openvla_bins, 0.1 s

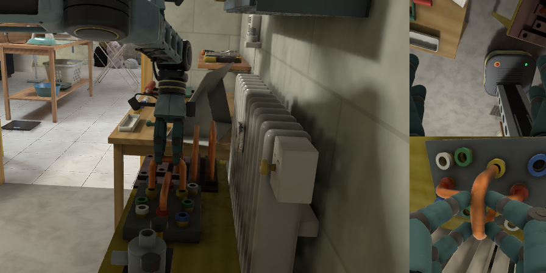R -78 46 839, -5 100 -6, -1 6 100, 9, tips 19 -12 130, 19 13 130, -19 14 130, -19 -12 130. L -158 -295 1194, -6 95 29, 28 30 -91, 112, tips 19 66 131, 19 -66 131, -19 -66 131, -19 66 131. Base. Camera 1119, 6 -95 -30

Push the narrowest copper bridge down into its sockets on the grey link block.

128 129 129 128 128 128 0 128 128 128 128 128 128 128 128 128 128 128 128 128 128 128 128 128 128 255 128 128 128 128 128 128 128 128 128 128 128 128 128 128 128
